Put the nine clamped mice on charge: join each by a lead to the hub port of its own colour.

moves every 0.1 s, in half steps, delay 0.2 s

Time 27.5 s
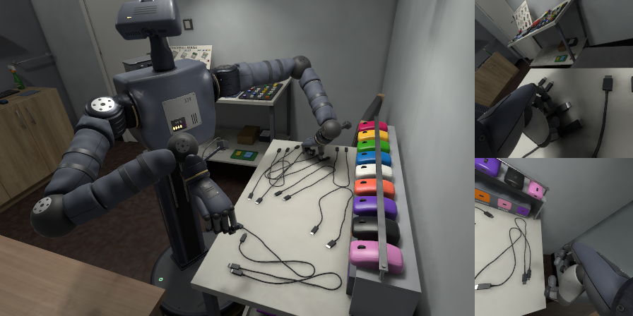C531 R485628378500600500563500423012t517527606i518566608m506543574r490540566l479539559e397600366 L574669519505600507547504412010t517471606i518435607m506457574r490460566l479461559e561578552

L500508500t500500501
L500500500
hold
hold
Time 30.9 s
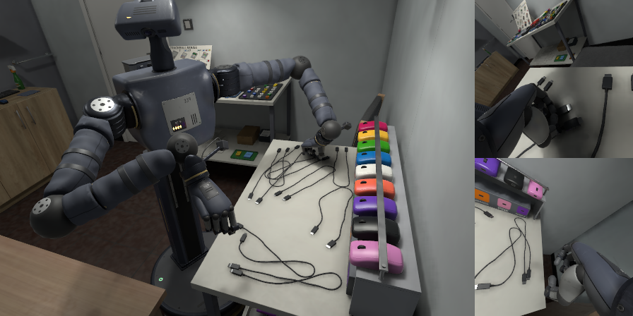C531 R485628378500600500563500423012t517527606i518566608m506543574r490540566l479539559e397600366 L574669518505600506547503412000t517465605i520451606m506457571r490460563l479461557e561579552

Lt501493497i502508495m500500497r500499498l500500498
Lt501496499i501506497m500499498
Lt501497500i501505498m500499501r499499501l500500501
hold
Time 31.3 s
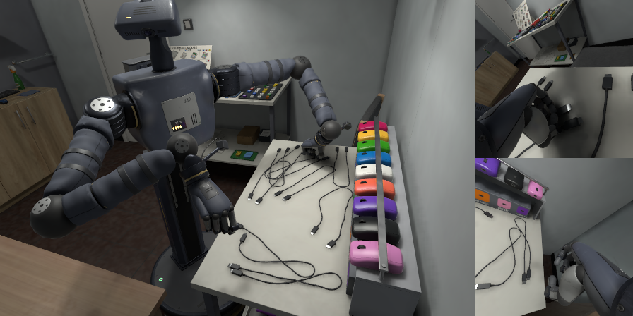C531 R485628378500600500563500423012t517527606i518566608m506543574r490540566l479539559e397600366 L574669518505600506547503412000t517465605i520451607m506457568r490460560l479460554e561579552

hold
Lt500497499m500501502r500500502l500500502
hold
hold
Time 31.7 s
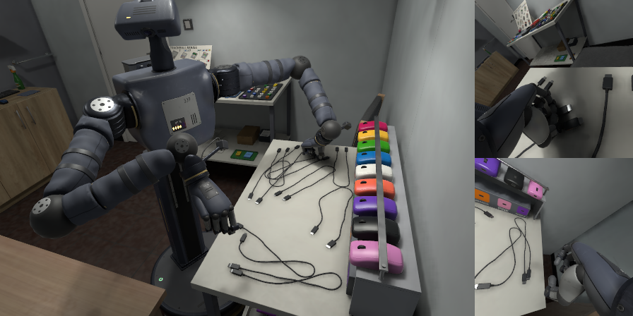C531 R485628378500600500563500423012t517527606i518566608m506543574r490540566l479539559e397600366 L574669518505600506547503412000t518465606i521451607m506456568r490459561l479460555e561579552

L501494504
L502478501499504502500
L512460481500520500500t500496498i499505496
L521454460501538498500t500495498i499506496m500499499r500500499l501500499
L527466439501554496500t500494497m500499498r500500498l501500498
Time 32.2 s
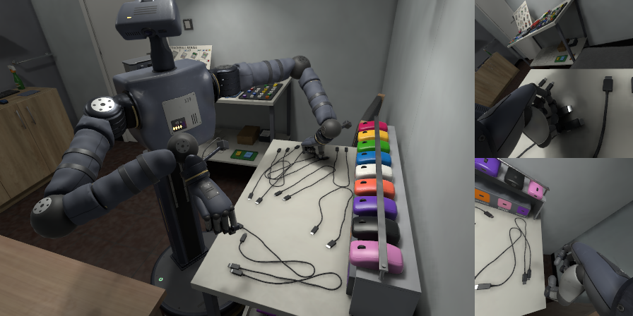C531 R485628378500600500563500423012t517527606i518566608m506543574r490540566l479539559e397600366 L574667519504600506546504411000t518465606i521451608m506457570r490459563l478460556e560578553

L534482431501564496500i499507495m500500497r500500497
L539494430501566496500t501493497m500500497l500500498
L541496437499562496500m500500497r500499497l500499498e515490459
L541498456499544497500t501494498i500506496e507490471
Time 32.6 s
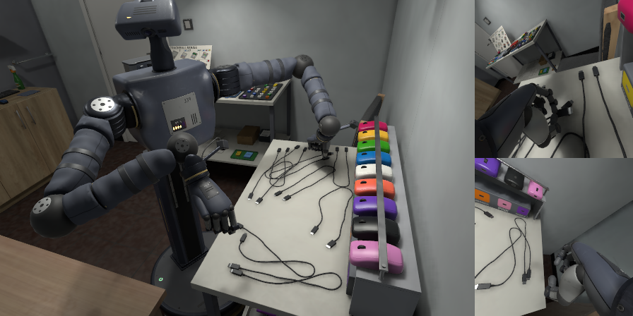C531 R485628378500600500563500423012t517527606i518566608m506543574r490540566l479539559e397600366 L580660507508600504510503401000t517465606i522452608m506456568r490459561l479460555e563577547

L539498475499524497500t502494497i501506495r500499499e505496485
L526500489t502493497i501507495e502500494
Lt501492496r500500499e500500500
Li501508494m500499499l500500499
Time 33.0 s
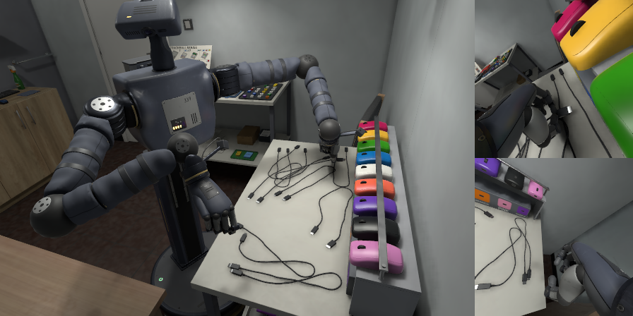C531 R485628378500600500563500423012t517527606i518566608m506543574r490540566l479539559e397600366 L589660497511599501476503403000t517465606i521452608m506456565r490458558l478459553e566575540

Lt502491496r500499498
hold
hold
L505500497
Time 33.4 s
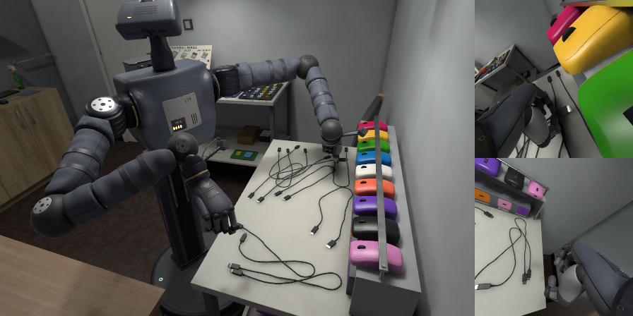C531 R485628378500600500563500423012t517527606i518566608m506543574r490540566l479539559e397600366 L590660497511599500476503403000t517465606i520452608m506455564r490458557l478459552e566575540

L512500495m500500499l500499499
L514500494
L514500494
L514500494
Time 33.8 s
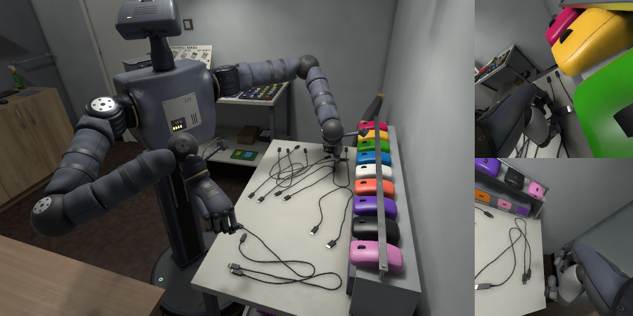C531 R485628378500600500563500423012t517527606i518566608m506543574r490540566l479539559e397600366 L592660496511599500476503403000t517465606i520452608m506455564r490457557l478459552e566575539

L514500496500498500500
L514500496
L513498493
L508498496
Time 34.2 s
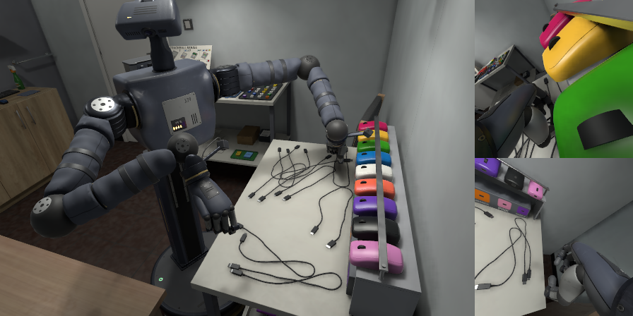C531 R485628378500600500563500423012t517527606i518566608m506543574r490540566l479539559e397600366 L595660495511599501476503403000t517465606i520452608m506455563r490457556l478458551e566575537

hold
L500500500
hold
hold
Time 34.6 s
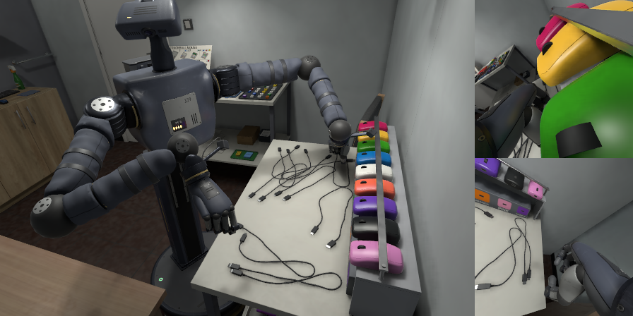C531 R485628378500600500563500423012t517527606i518566608m506543574r490540566l479539559e397600366 L596660494511599501477503403000t517465606i520452608m506455563r490457556l478458551e567575536

L503498499
L505498497500498500500
L504500499
L502502501
L502502501
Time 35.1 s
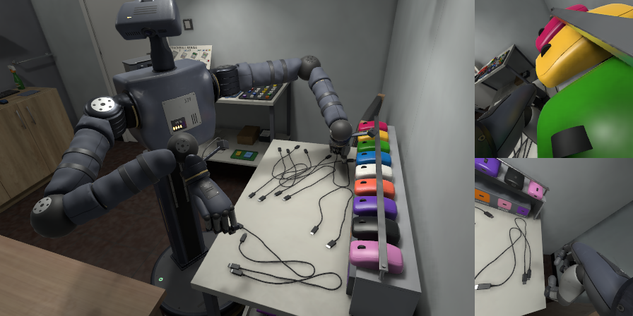C531 R485628378500600500563500423012t517527606i518566608m506543574r490540566l479539559e397600366 L597659494511599501477503403000t517465606i520452608m506455563r490457556l478458551e567575536

L503500499
L505498497
L507498498t502490495i502509493m500500499
L508498496500500500500t502488494i502511492
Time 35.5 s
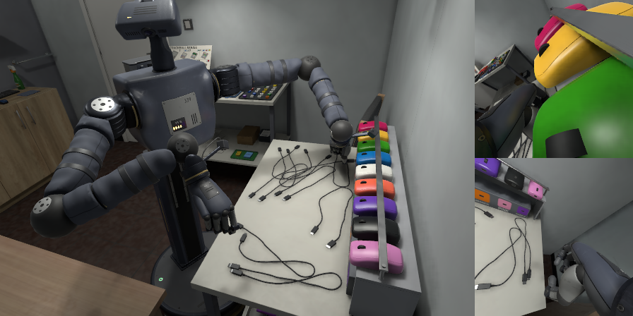C531 R485628378500600500563500423012t517527606i518566608m506543574r490540566l479539559e397600366 L597660494511599501477503403000t517465606i520452608m506455563r490457556l478458551e567575535

L510500495t503487493i503512490
Lt503485492i503514489
Lt504484490i504515487
Lt504482489i504517485
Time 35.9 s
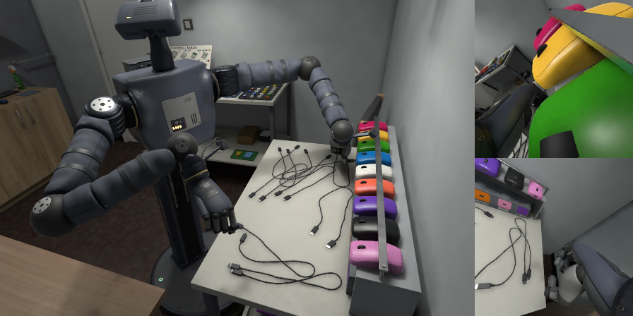C531 R485628378500600500563500423012t517527606i518566608m506543574r490540566l479539559e397600366 L598660494511599501478504403000t515464606i519451608m506455562r490457556l478458551e567576535

hold
hold
L503496499t504485491i503515488
L496496501t504488493i503512490m500500501l501500501
